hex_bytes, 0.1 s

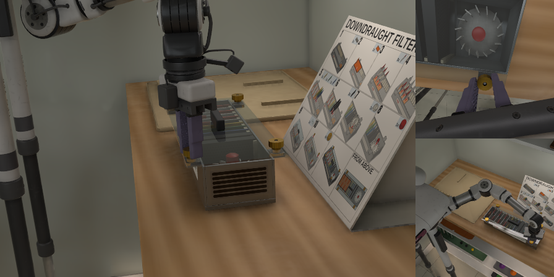R -48 332 990, 0 100 0, 49 0 -87, 25. Base. Camera 1232, -2 30 95, 100 6 0

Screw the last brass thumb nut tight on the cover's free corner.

7F97FA7FF80D800980FFF800800800
